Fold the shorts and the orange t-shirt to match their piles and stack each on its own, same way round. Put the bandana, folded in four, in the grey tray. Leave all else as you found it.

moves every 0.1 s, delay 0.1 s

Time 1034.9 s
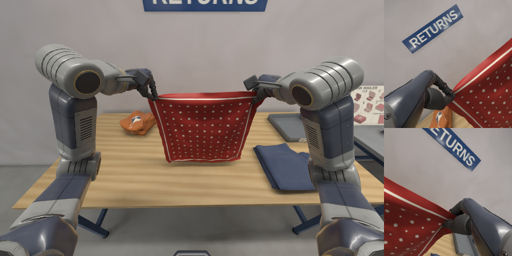C540 R559555354501590544512456589000t517546625i526552626m506546625r490543556l478541551e601583299 L470551355516590542482544412000t513458624i523457623m509446627r490457556l478458551e420584307 E500540

hold
hold
hold
hold
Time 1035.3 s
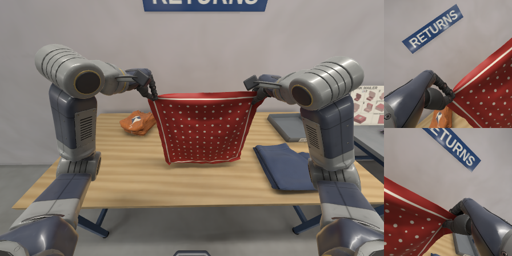C540 R559555354501590544512456589000t517546625i526552626m506546625r490543556l478541551e601583299 L470551355516590542482544412000t513458624i523457623m509446627r490457556l478458551e420584307 E500540

hold
hold
hold
hold
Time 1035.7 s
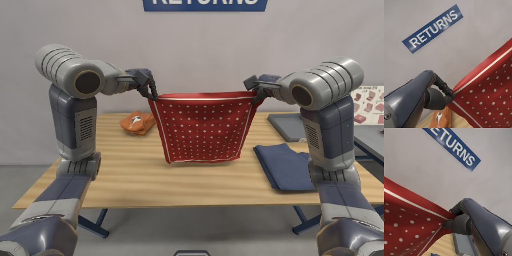C540 R559555354501590544512456589000t517546625i526552626m506546625r490543556l478541551e601583299 L470551355516590542482544412000t513458624i523457623m509446627r490457556l478458551e420584307 E500540

hold
hold
hold
hold
